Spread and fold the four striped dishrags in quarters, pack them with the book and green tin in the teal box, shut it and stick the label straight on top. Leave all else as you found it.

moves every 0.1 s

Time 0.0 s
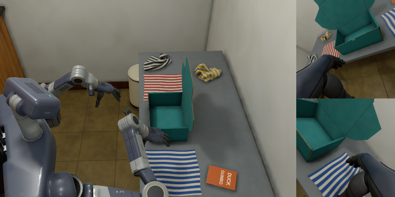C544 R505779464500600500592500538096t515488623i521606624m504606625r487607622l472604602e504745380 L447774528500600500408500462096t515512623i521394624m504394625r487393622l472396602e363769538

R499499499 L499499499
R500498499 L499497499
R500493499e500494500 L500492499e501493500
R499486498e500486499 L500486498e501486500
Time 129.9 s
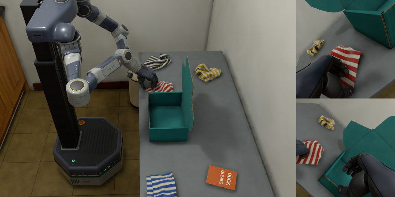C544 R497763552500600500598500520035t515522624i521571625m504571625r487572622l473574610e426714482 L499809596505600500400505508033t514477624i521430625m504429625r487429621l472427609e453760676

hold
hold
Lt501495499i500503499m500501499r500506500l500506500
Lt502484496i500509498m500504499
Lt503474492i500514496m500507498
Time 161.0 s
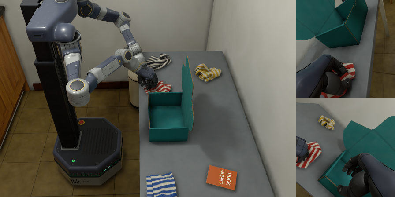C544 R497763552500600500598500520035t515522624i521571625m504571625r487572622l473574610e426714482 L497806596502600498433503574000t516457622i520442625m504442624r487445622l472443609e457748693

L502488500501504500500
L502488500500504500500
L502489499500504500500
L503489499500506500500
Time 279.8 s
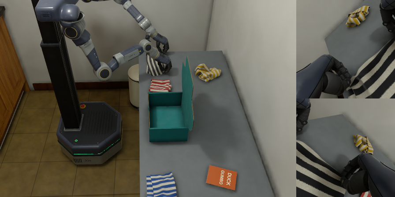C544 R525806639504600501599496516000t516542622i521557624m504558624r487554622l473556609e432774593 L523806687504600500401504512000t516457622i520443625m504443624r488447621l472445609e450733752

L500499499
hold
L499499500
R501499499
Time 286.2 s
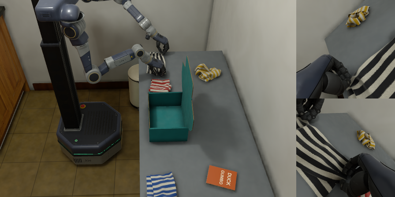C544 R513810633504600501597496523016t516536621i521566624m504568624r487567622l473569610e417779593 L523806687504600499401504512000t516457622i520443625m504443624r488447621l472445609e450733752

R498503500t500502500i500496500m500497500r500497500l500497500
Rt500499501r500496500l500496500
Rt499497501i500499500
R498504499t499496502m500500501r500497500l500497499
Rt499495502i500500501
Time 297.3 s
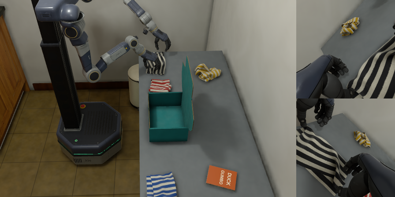C544 R504802640503600501599497511042t515518624i521575626m504576625r487576622l472578610e416780596 L522798685503600499405503530043t515482625i521425625m504424626r487424622l472422609e451726755

R500502500500496499500 L489498495500506500500
R499502500500497500500 L489499495500507500500
R499502500 L489499495500506500500
R500502500500499500500 L489499496500505500500
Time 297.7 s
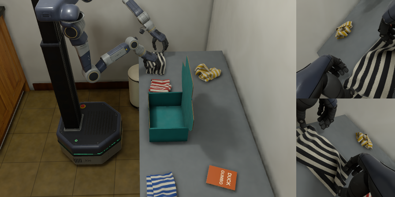C544 R504803640503600501599497515042t515518624i521575626m504576625r487576622l472578610e415780595 L518798683503600499408504539043t515482625i521425625m504424626r487424622l472422609e450725757

R500502500 L490499496500505500500
R499502500 L491499495500504500500
L492500496500503500500
R499501500 L491501496500503500500
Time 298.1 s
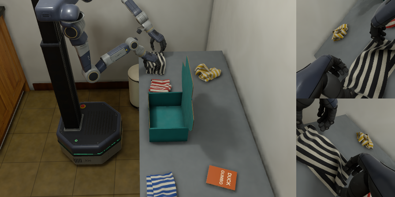C544 R504804641503600501599497515042t515518624i521575626m504576625r487576622l472578609e414780595 L514798682503600498410504544043t515482625i521425625m504424626r487424622l472422609e449724758

R499501500 L491501496500503500500
R499501500 L491502496500503500500
R499501500 L491503495500503500500
R499501500 L492503495500502500500e502498499
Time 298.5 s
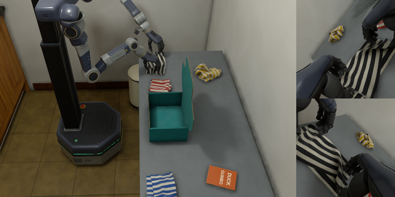C544 R504805641503600501599497515042t515518624i521575626m504576625r487576622l472578610e414780595 L510799680503600498413504548043t515482625i521425625m504424626r487424622l472422609e448725759

R499501500 L492503496500502500500e501500499
L493503497
R499501499 L494503497500501500500
L495502497
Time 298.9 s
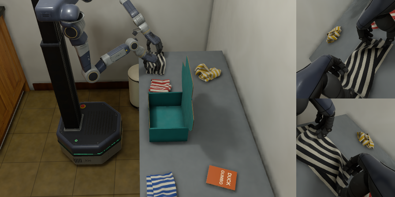C544 R504805641503600501599497515042t515518624i521575626m504576625r487576622l472578609e414780595 L508801679503600498414504550043t515482625i521425625m504424626r487424622l472422609e447726759

L495501498501501500500
L496501498
L497501498
hold
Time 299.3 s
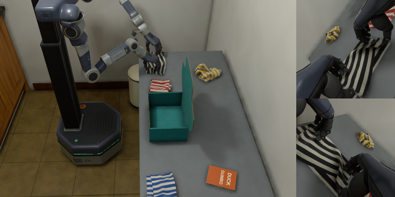C544 R504805641503600501599497515042t515518624i521575626m504576625r487576622l472578610e414780595 L507802678503600499414503551043t515482625i521425625m504424626r487424622l472422609e447727759

hold
hold
R500500499 L497500499498501498500
R501501499500501500500 L494501499497502496500
R502501498500503500500 L492503499496503493500
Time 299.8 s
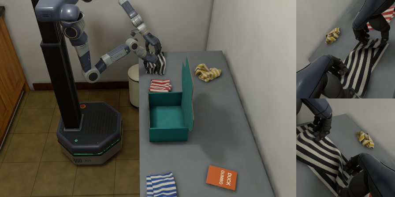C544 R505806641503600501599497515042t515518624i521575626m504576625r487576622l472578609e414780595 L506802678506600496415507552043t515482625i521425625m504424626r487424622l472422609e445729760

R503501498500504500500 L491504498495504492500
R503502498500503500500 L491505498495504493500
R502503498500502500500 L493505498496503494500
R501503498 L496505498
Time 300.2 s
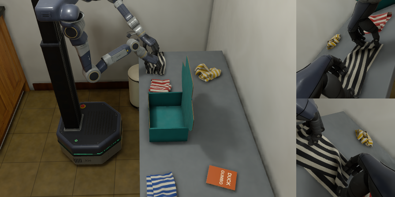C544 R506807640503600500599497510042t515518624i521575626m504576625r487576622l472578610e415780596 L503804677516598489419520555043t515482625i521425625m504424626r487424622l472422609e435737763

R500503499 L498506498499501499500
R499504499 L499507499
R499504500 L499507500
R499503500 L499505500
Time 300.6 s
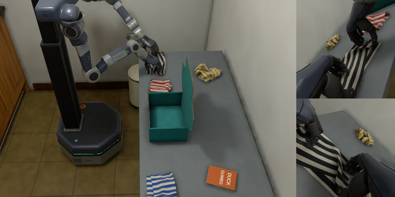C544 R506809640503600500599497510042t515518624i521575626m504576625r487576622l472578610e415780596 L503807677517598487420521556043t515482625i521425625m504424626r487424622l472422609e434740762

R499502500 L499504500
R499501499
hold
hold
hold
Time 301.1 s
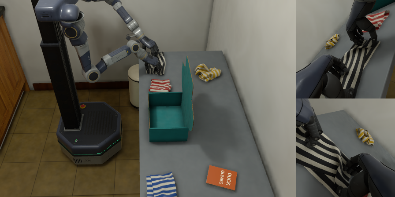C544 R506809640503600500599497510042t515518624i521575626m504576625r487576622l472578610e415780596 L503808677517598488420521556042t515482624i521425625m504424626r487424622l472422609e433740762

hold
hold
R500501499
Lt501501500
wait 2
L500501501
L500501502
L500501505
